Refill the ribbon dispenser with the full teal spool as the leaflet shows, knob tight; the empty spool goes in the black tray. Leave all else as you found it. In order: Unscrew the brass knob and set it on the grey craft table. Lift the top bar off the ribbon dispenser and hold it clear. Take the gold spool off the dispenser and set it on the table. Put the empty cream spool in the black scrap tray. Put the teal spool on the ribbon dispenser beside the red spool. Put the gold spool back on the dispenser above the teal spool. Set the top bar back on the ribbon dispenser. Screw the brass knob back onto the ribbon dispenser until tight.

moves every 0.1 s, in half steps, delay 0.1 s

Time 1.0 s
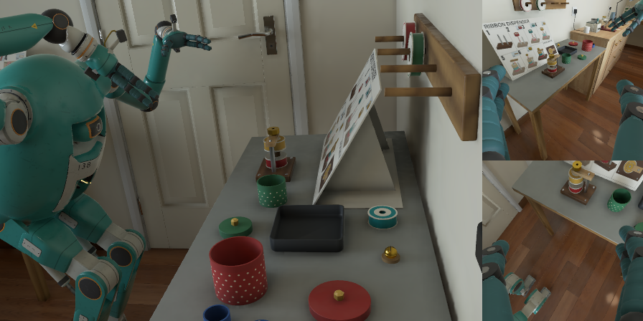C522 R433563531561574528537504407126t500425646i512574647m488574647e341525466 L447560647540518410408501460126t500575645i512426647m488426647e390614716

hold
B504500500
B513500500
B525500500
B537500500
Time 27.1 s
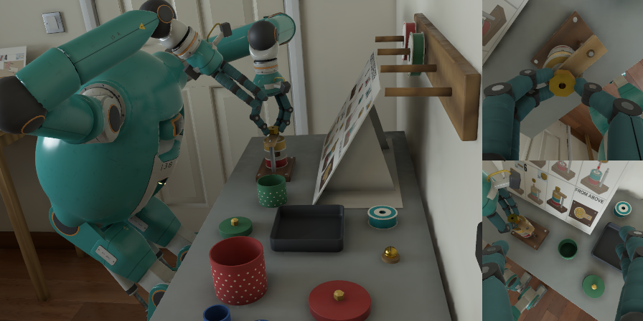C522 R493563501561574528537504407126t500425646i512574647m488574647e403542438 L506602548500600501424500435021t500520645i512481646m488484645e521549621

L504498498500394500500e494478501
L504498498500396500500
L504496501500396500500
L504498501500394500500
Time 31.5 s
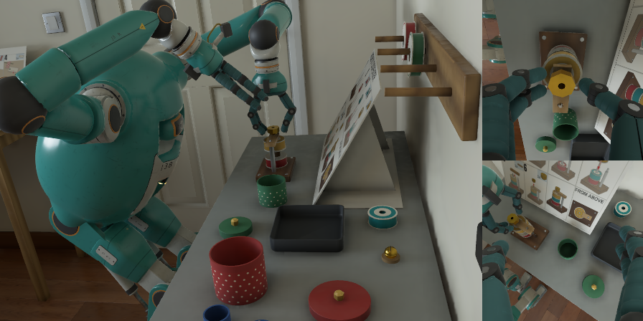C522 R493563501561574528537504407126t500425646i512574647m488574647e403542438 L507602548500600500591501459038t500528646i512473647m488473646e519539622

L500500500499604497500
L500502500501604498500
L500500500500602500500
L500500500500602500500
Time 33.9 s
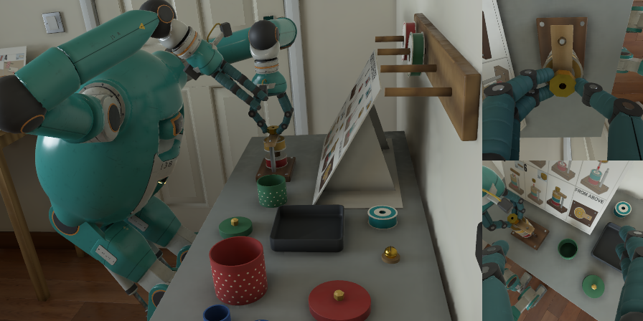C522 R493563501561574528537504407126t500425646i512574647m488574647e402541438 L507602548500600500401500512021t500521645i512482646m488483646e522552620

L503498499500392500500
L503498499500390500500e495476504
L503498499500390500500
L503496499500390500500
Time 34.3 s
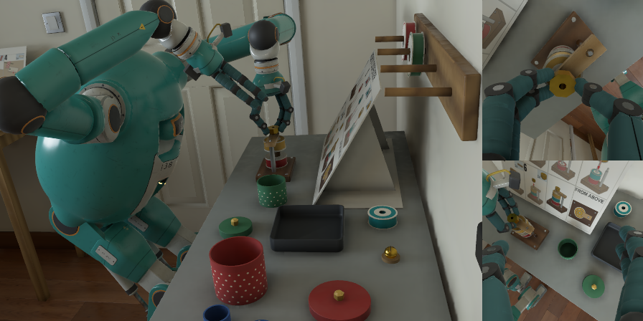C522 R493563501561574528537504407126t500425646i512574647m488574647e403542438 L507602548500600501423500437021t500521645i512482646m488484646e521548621

L503496499500390500500
L503496499499388502500
L503496499499388502500
L503496499500390500500e493474503
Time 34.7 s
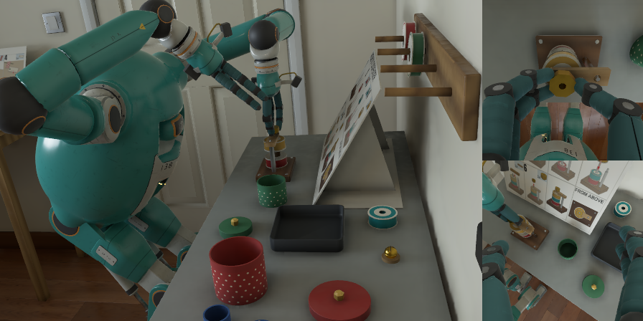C522 R493563501561574528537504407126t500425646i512574647m488574647e403542438 L507602548499600500493500400021t500521645i512482646m488483646e521546621

L503496499500390500500
L503496499500390500500
L503496499500390500500
L503496499500390500500
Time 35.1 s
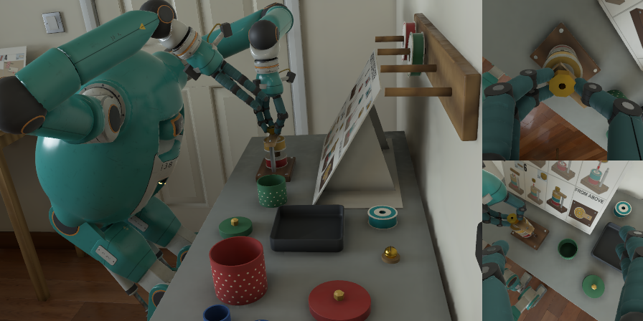C522 R493563501561574528537504407126t500425646i512574647m488574647e403542438 L507602547500600501568501426021t500520645i512482646m488483646e519541621

L500496500500388500500
L500494500500388500500e492476502
L500496500500390500500
L500498500500392500500
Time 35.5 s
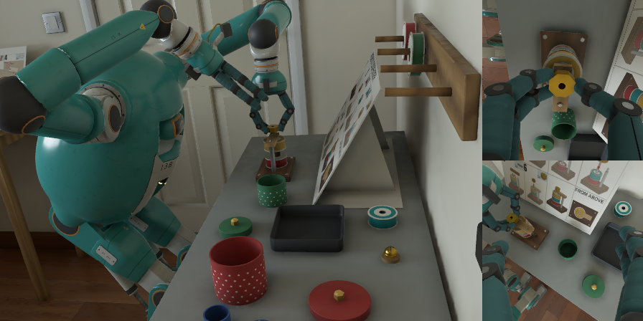C522 R493563501561574528537504407126t500425646i512574647m488574647e403542438 L507601547500600501600500500021t500520645i512482646m488483646e518537621

L500500500499392502500e490476500
L500500500499394502500
L500498500500410500500
L500498500500430500500
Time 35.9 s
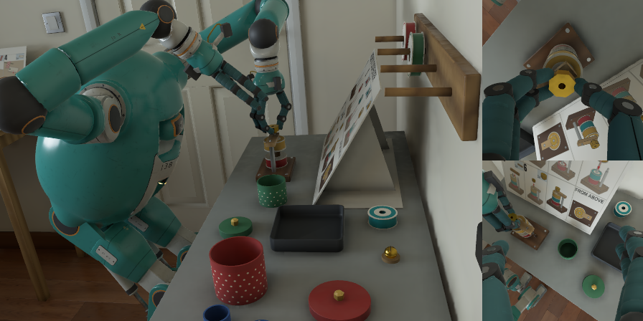C522 R493563501561574528537504407126t500425646i512574647m488574647e403542438 L507601548500600500573500569021t500520645i512482646m488483646e516532621

L498498499500460500500
hold
hold
L501492498
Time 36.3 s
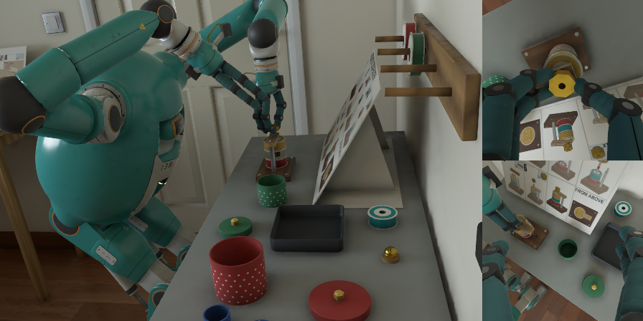C522 R493563501561574528537504407126t500425646i512574647m488574647e403542438 L507601548500600501559499580021t500520645i512482646m488483646e515531621

L500484500
L500476500
L499472502
L495472511500508500500
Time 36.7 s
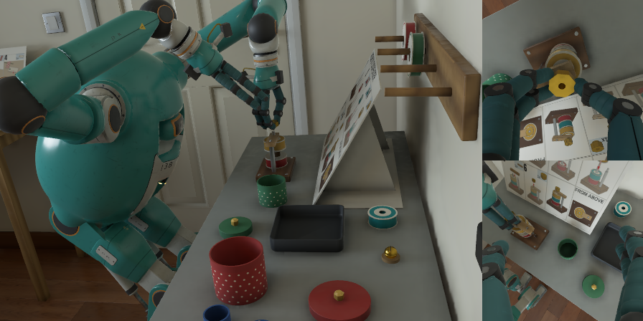C522 R493563501561574528537504407126t500425646i512574647m488574647e403542438 L507596548500600501560499580021t500520645i512482646m488483646e515529622

L491480523500518500500
L488506535500532500500
L484534545500542500500
L482548548499548502500
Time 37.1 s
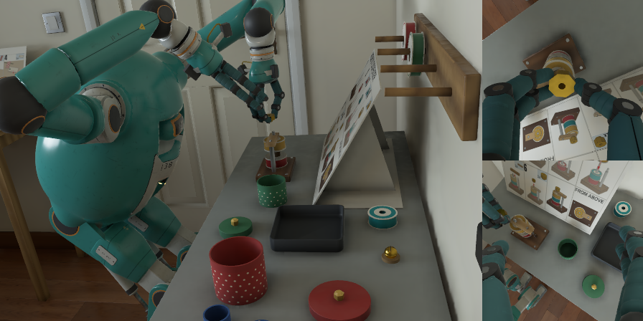C522 R493563501561574528537504407126t500425646i512574647m488574647e403542438 L504597555500600500576500565021t500520645i512482646m488483646e515531629

L480550550499548502500e507522543
L480552550500548500500t500479491m500516493
L480552550500548500500
L482552548500546500500
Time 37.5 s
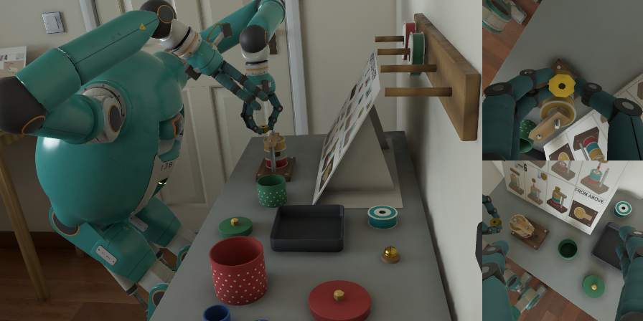C522 R493563501561574528537504407126t500425646i512574647m488574647e403542438 L500608565499600500594501534020t500520645i512482646m488483646e517537638

L482550544500544500500
L486554534500532500500
L491556523502520501500
L497554512
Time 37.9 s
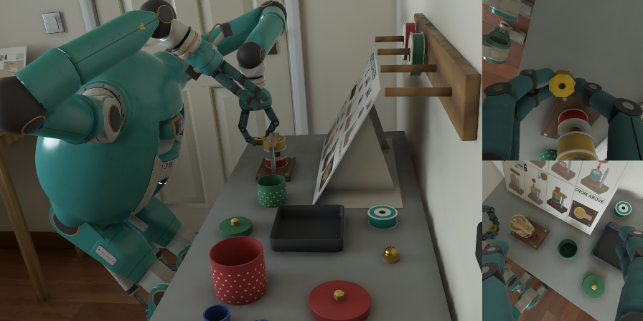C522 R493563501561574528537504407126t500425646i512574647m488574647e403542438 L497620573499600500600501509020t500520645i512482646m488483646e518544643

L499548504500502500500
L500538500e506518495
L500526500e503508492
L500514500
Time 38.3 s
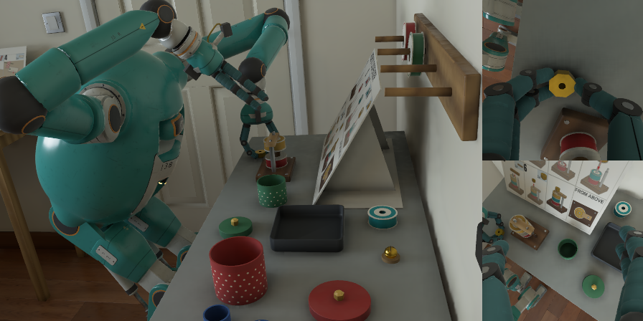C522 R493563501561574528537504407126t500425646i512574647m488574647e403542438 L496628574499600500600501508020t500520645i512482646m488483645e520548642

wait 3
Lt500489496i500509497m500508497
Lt500501500i500501500m500501500
Lt500502500i500499500m500499500
Lt500503500i500498500m500498500
Lt500504500i500496500m500496500
Lt500509501i500491501m500491500
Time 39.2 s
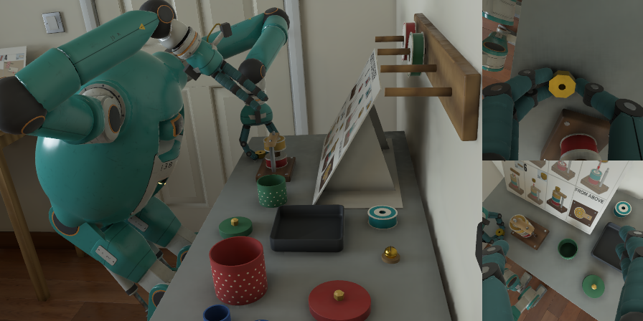C522 R493563501561574528537504407126t500425646i512574647m488574647e403542438 L496628574499600499600501508024t500522644i512480645m488481646e520548642

Lt500512502i500488501m500488501
Lt500513502i500487502m500487501
Lt500512502i500488502m500489501
Lt500511502i500490502m500492501
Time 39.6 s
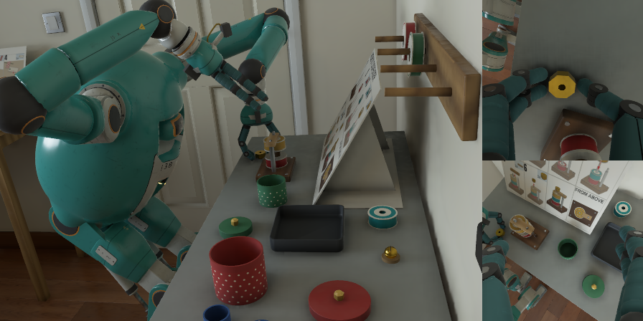C522 R493563501561574528537504407126t500425646i512574647m488574647e403542438 L496628574499600499600501508040t500529644i512472646m488470646e520547642

L502500501t500510502
L501486503t500501501i500498501m500500501
L500464500500500500500t500490498i500508499m500508499
L499440494t500479495i500517496m500515497
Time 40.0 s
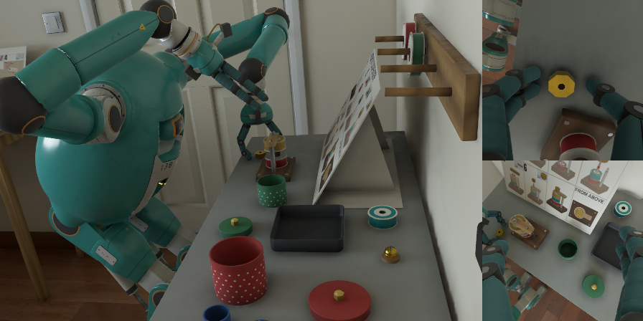C522 R493563501561574528537504407126t500425646i512574647m488574647e403542438 L497626574499600500600501508052t500535646i512467647m488466647e519546643

L503428485500502500500t500475492i500520495m500519495
L505426475503506499500t500505502i500496501m500498501
L508430457506510499500t500513504i500490503e495460455
L511432437507516500500m500491503e496462432
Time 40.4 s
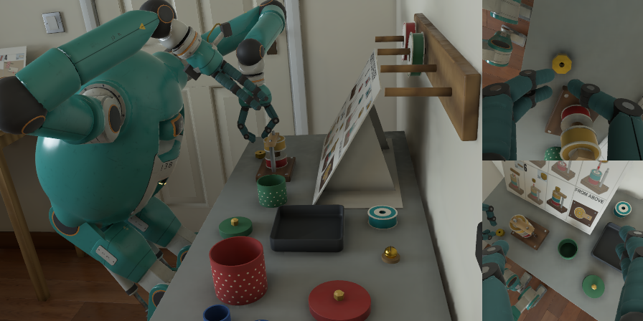C522 R493563501561574528537504407126t500425646i512574647m488574647e403542438 L498611570499600501600501505025t500520643i512479645m488477645e517538639

L516434424510520500500t500505501i500496501
L517438419510520500500i500499500
L518440418508520498500
L518440418509520497500
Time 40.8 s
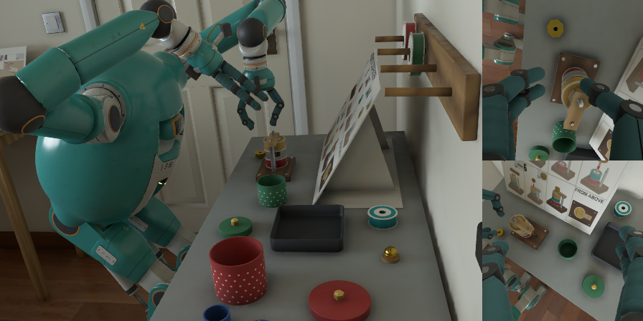C522 R493563501561574528537504407126t500425646i512574647m488574647e403542438 L501597553500600508600501491041t500530645i512471647m488471647e516532620

L515460425508518498500
L512492440506514499500m500501500
L510520464504510498500
L506532485
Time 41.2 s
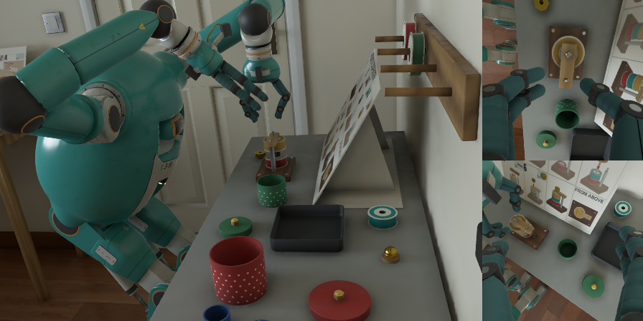C522 R493563501561574528537504407126t500425646i512574647m488574647e403542438 L504591539502599514598501479041t500530645i512471647m488472647e513532605

L502528497
hold
L499504502
hold
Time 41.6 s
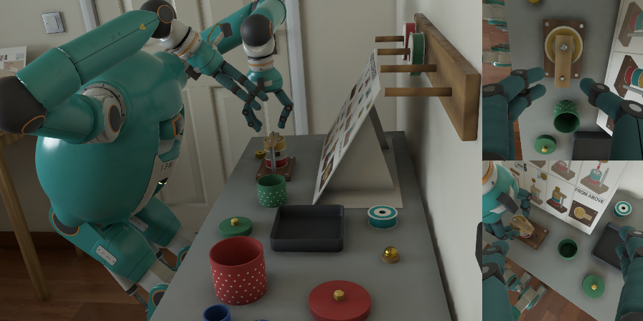C522 R493563501561574528537504407126t500425646i512574647m488574647e403542438 L505596538503599514597500478041t500530645i512471647m488472647e513534604

hold
L502512501
L502526501
R500500500 L502534501
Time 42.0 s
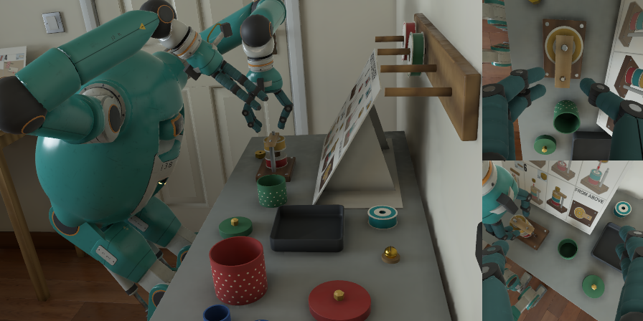C522 R493563501561574528537504407126t500425646i512574647m488574647e403542438 L505597538503599514597500478041t500530645i512471647m488472647e514535604

L502538501
L500534500
L501528498
L500516500
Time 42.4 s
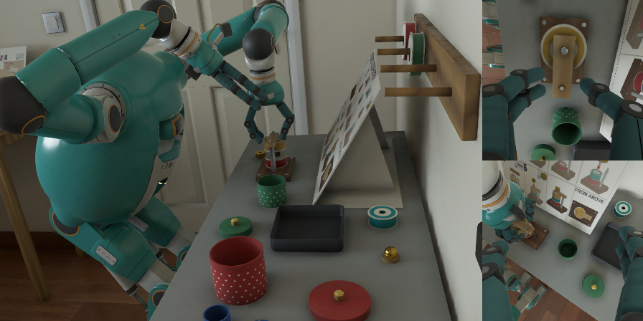C522 R493563501561574528537504407126t500425646i512574647m488574647e403542438 L505605538503599514597500478041t500530645i512471647m488472647e515539604

L500506500
L500500500
Lt500496500i500504500m500505500
Lt500488500i500512500m500512500
Lt500488500i500512500m500512500
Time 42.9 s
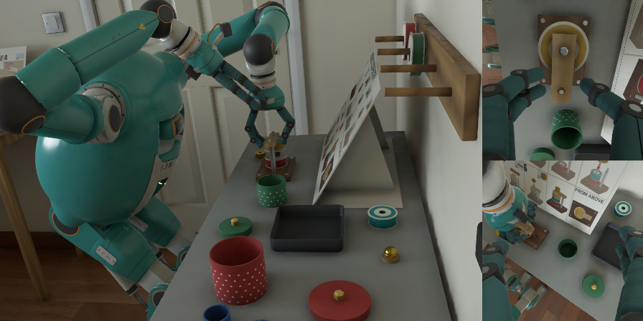C522 R493563501561574528537504407126t500425646i512574647m488574647e403542438 L505606538503599514597500478037t500527645i512473647m488474647e515539604

Lt500497499i500503499m500503499
Lt500491497i500507498m500508498
Lt500484493i500512495m500513495
Lt500480491i500516494m500517494
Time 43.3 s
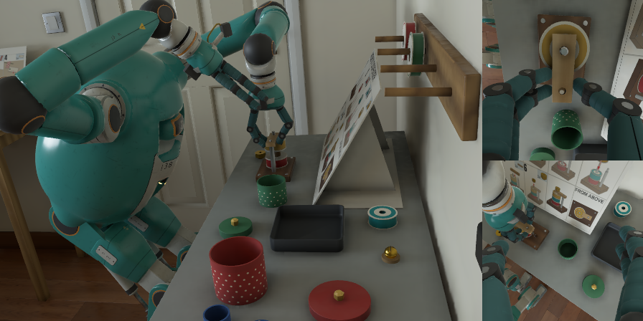C522 R493563501561574528537504407126t500425646i512574647m488574647e403542438 L505606538503599514597500478020t500519645i512481646m488482646e515539604

Lt500481492
Li500516494
hold
hold
L500492500
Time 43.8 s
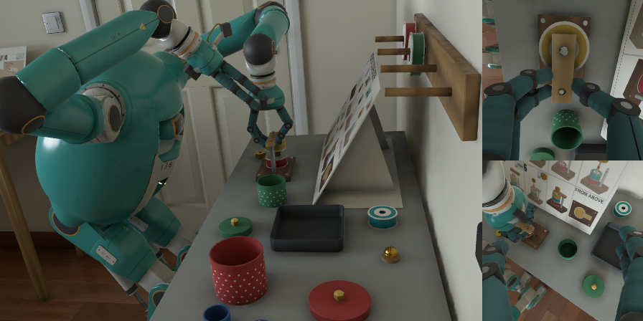C522 R493563501561574528537504407126t500425646i512574647m488574647e403542438 L505606538503599514597500478018t500518644i512482646m488482646e515539604

L500484500
L500480500
L500480500
L500478500
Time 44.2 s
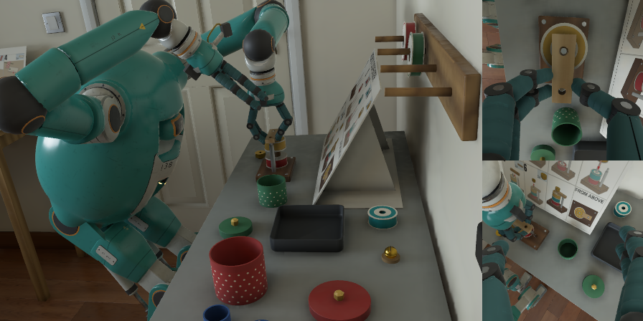C522 R493563501561574528537504407126t500425646i512574647m488574647e403542438 L505603538503599514597500478018t500518644i512482646m488482646e515537604

L500478500
L500476500e493482503
L502474504498500499500
L514472526496500495500
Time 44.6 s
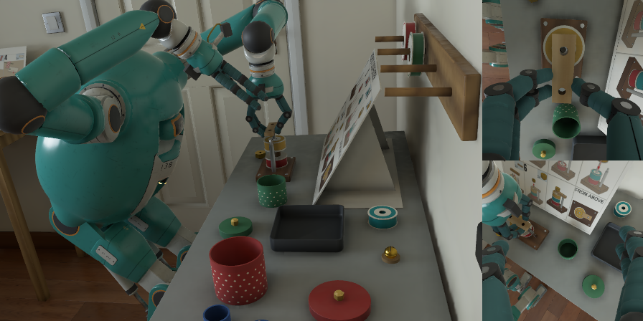C522 R493563501561574528537504407126t500425646i512574647m488574647e403542438 L505598538503599514597500478018t500518644i512482646m488482646e514534605

L525472551494500491500
L538478572491500489500
L545486587489502488500
L548490593490502486500
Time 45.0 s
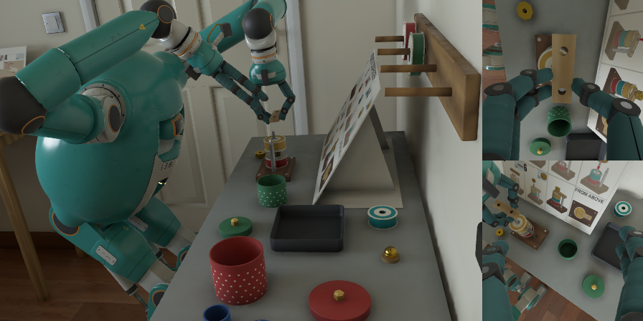C522 R493563501561574528537504407126t500425646i512574647m488574647e403542438 L512593550510599508597492478018t500518644i512482646m488482646e516531623

L546490592490500486500
L547490591489500485500e482500614
L549490592490502483500
L548488593491502484500
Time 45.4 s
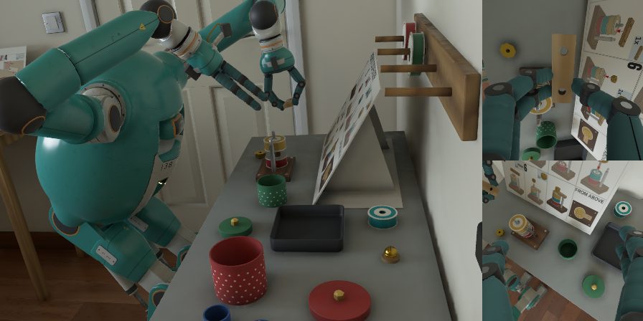C522 R493563501561574528537504407126t500425646i512574647m488574647e403542438 L522590570521598499595479478018t500518644i512482646m488482646e512532649

L546490592490500486500
L546490588490500486500
L543490583490500486500
L532492563494500488500
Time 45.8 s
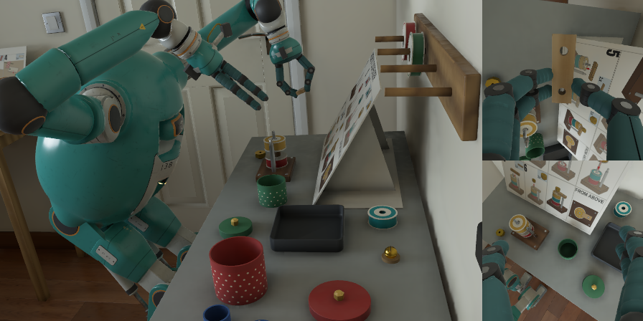C522 R493563501561574528537504407126t500425646i512574647m488574647e403542438 L533588589532595491592467479018t500518644i512482646m488483646e503537671

L521496541496500492500
L512498518
hold
hold
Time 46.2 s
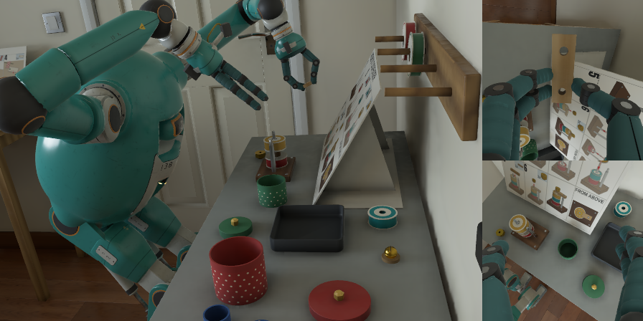C522 R493563501561574528537504407126t500425646i512574647m488574647e403542438 L537587597536593488591463480018t500518644i512482646m488483646e499539677

hold
hold
R504498498499500497500
R508498496497498493500
R515496493494496491500
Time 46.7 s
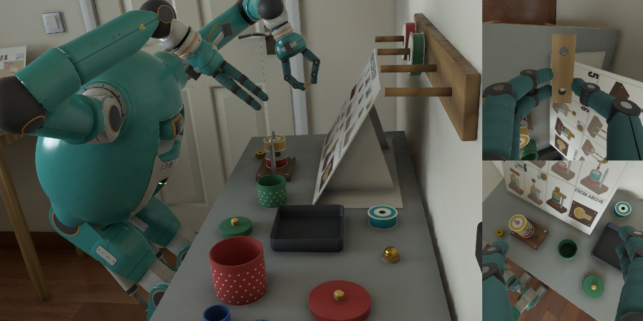C522 R493563500562574527537503407126t500425646i512574647m488574647e403542438 L537587597536593488591463480018t500518644i512482646m488483646e499539677

R521494490492494487500
R526490486491494482500
R530488484489492478500
R536486483485490473500
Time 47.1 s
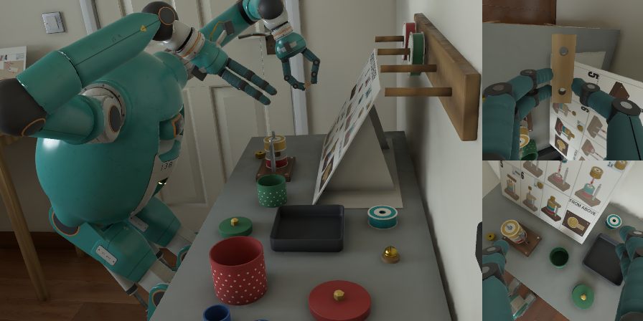C522 R498561498569568526541493409126t500425646i512574647m488574647e403544438 L537587597536593488591463480018t500518644i512482646m488483646e499539677

R539482483480490469500
R540480484478488465500e506522492 Lt500482493m500517493
R542476485474486463500e510528490 Le497492501
R543470486471484458500
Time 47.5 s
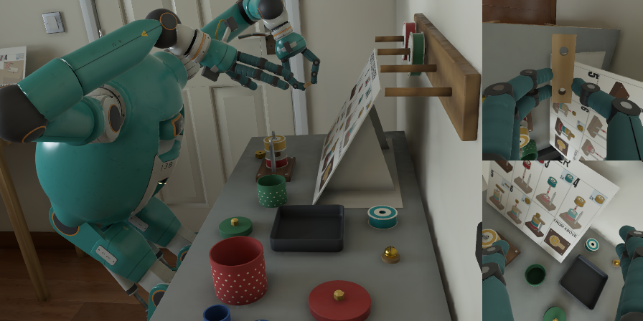C522 R507557494581554523545470416126t500425646i512574647m488574647e404548436 L537587597536593488591463480018t500518644i512482646m488483646e499538677

R541470489466482457500
R539470496462482457500e510522492
R537466503458480454500e516528491
R531464512455478449500e517532492
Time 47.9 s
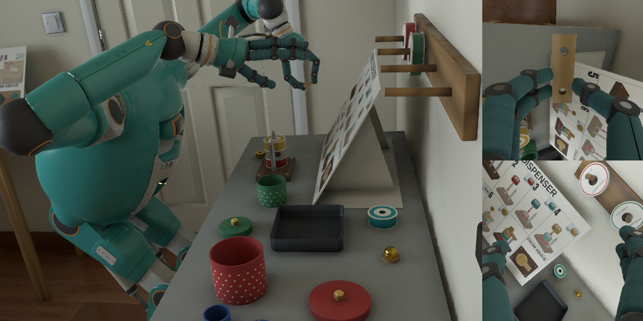C522 R516550493592532524539435435126t500425646i512574647m488574647e406552435 L537587597536593488591463480018t500518645i512482646m488483646e499538677

R525468520450478449500e519530494
R519468532447476447500e522530493
R514470543444476444500e528530495
R505476552441476445500e529528496
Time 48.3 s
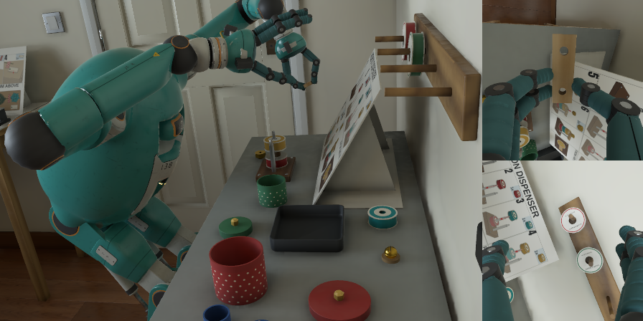C522 R521542499594505534516405472126t500425646i512574647m488574647e411559433 L537587597536593488591463480018t500518645i512482646m488483646e499538677

R496482565438474443500e531526497
R487488576435472439500e534526499
R478496585435470436500e538524502
R468502592433470435500
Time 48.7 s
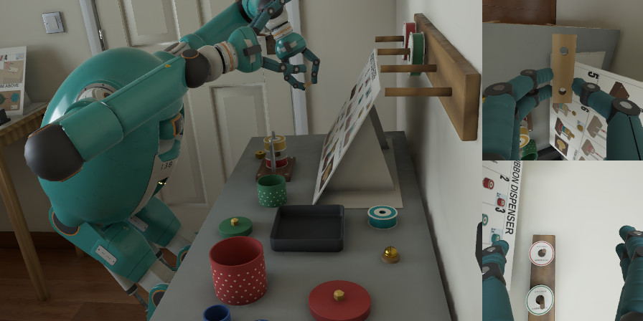C522 R519538514582486555472405517126t500425646i512574647m488574647e418564433 L537587597536593489591463480018t500518645i512482646m488483646e499538677

R458508597432468429500
R446516599431466424500
R440526597430464418500
R435534594432462412500
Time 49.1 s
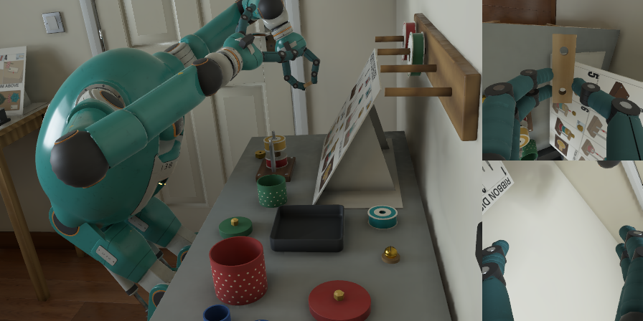C522 R508541536555482581423452542126t500425646i512574647m488574647e428567435 L537587597536593488591463480018t500518645i512482646m488483646e499538677

R434544588432460408500
R436554580433458403500
R442562567433456400500
R452570552434454401500
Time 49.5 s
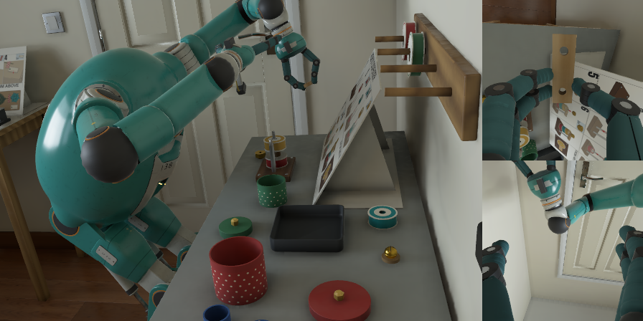C522 R493552555519501598408534518126t500425646i512574647m488574647e441566439 L537587597536593489591463480018t500518645i512482646m488483646e499538677

R465576537438452404500
R480580522440452408500
R496578509439452412500e553472532
R510570500440454418500e549464534
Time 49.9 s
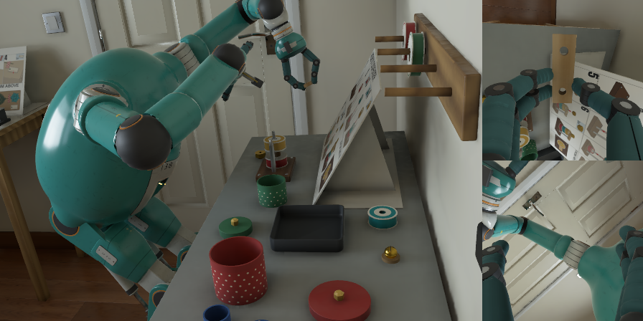C522 R486569562498540591457582463126t500425646i512574647m488574647e454563446 L537587597536593489591463480018t500518645i512482646m488483646e499538677

R520562489443454424500e544462535
R530554482446458434500e538466533
R536544476449460440500e535470534
R539532476451464447500e531468533
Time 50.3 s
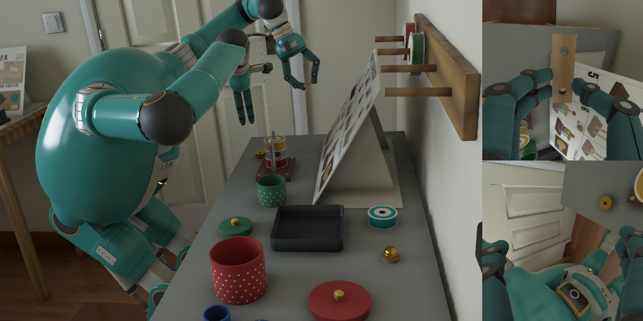C522 R491583558503574567519565427126t500425646i512574647m488574647e462556453 L537587597536593489591463480018t500518645i512482646m488483646e499538677

R540520474454468454500
R539512476458474459500
R536506476462478467500
R531502480468482473500
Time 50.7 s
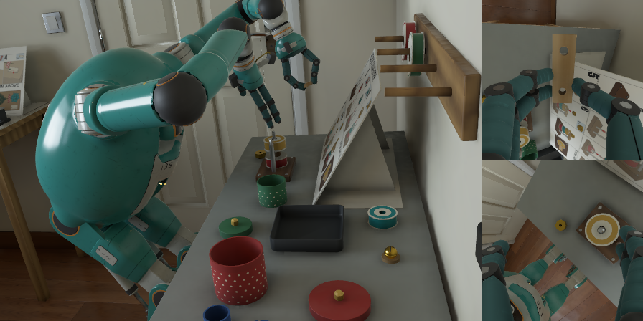C522 R500588552518589542554526420126t500425646i512574647m488574647e467550459 L537587597536593488591463480018t500518645i512482646m488483646e499538677

R526498484473484479500
R519498486480488484500
R514498490485492490500
R508498496492496494500
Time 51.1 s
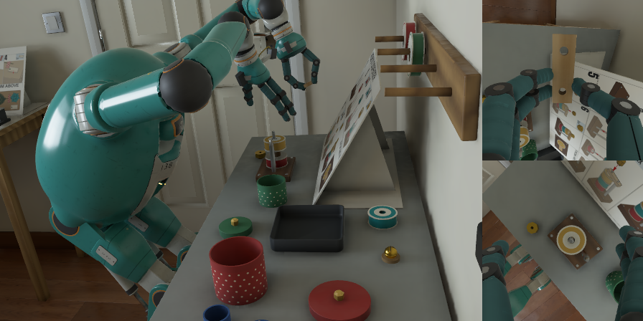C522 R506588548528592527565503424126t500425646i512574647m488574647e469547462 L537587597536593488591463480018t500518645i512482646m488483646e499538677

hold
R500500500498500499500
hold
hold
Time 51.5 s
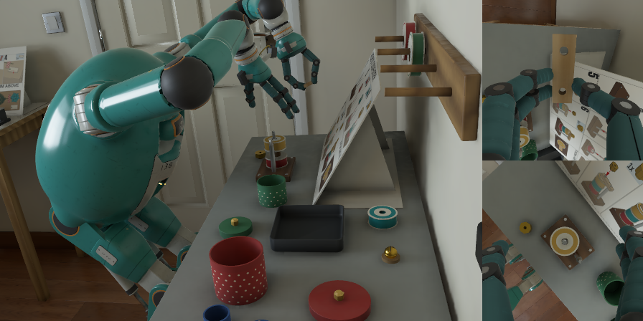C522 R507587548529592525566500425126t500425646i512574647m488574647e469546462 L537587597536593488591463480018t500518645i512482646m488483646e499538677

Rt500501500i500499500m500499500 Lm500516494
hold
Rt500503501i500498501m500498501
Rt500513504i500490503m500490503
Rt500504501i500497501m500497501
Rt500512503i500490502m500490502
Rt500495497i500503498m500503498
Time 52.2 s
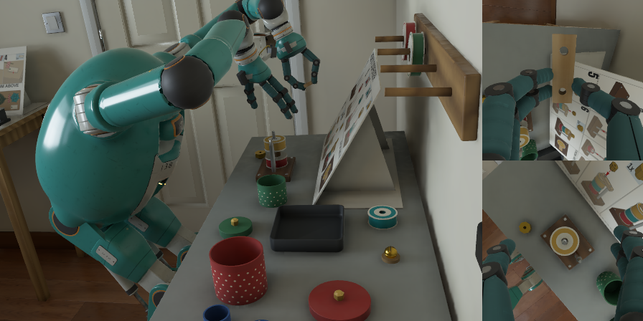C522 R507587548529592525566500425117t500433648i512567649m488567649e469546462 L537587597536593488591463480018t500518645i512482646m488483646e499538677

Rt500503500i500498500m500498500
Rt500495497i500503498m500503498
R498502499t500504500i500497500m500497500
Rt500516502i500488502m500488502
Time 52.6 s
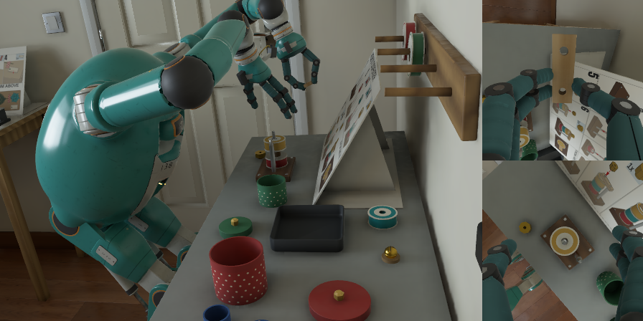C522 R507587548529592525566500425115t500434647i512566648m488566648e469546462 L537587597536593488591463480018t500518645i512482646m488483646e499538677

Rt500502500i500500499m500500499
Rt500497498i500501498m500501498
Rt500495498i500504498m500504498
Rt500508500i500494501m500494501
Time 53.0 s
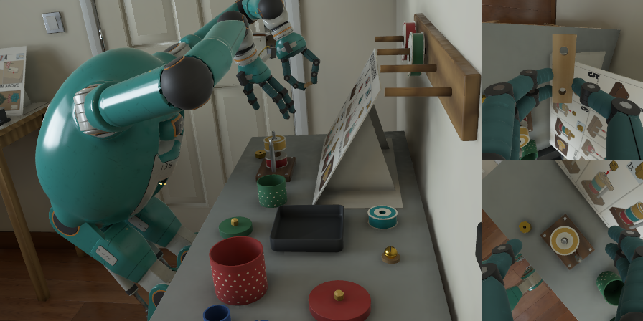C522 R507587547529592525566500424108t500438647i512563647m488563647e469546462 L537587597536593488591463480018t500518645i512482646m488483646e499538677

Rt500503500i500498500m500498500
Rt500500499i500498499m500498499
R500502500t500499499i500501499m500501499
Rt500510500i500494501m500494501
